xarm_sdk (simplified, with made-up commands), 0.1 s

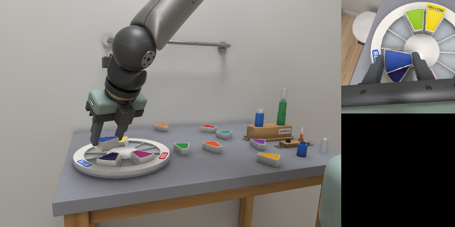R 465 432 853, 48 21 -85, 40 -91 0, 50. Camera -70 452 1009, 94 -30 -19, -30 -95 2
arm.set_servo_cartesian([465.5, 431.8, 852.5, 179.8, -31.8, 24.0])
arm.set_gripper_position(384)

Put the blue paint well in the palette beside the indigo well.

arm.set_servo_cartesian([469.9, 448.2, 845.1, 179.8, -31.8, 29.6])
arm.set_gripper_position(307)
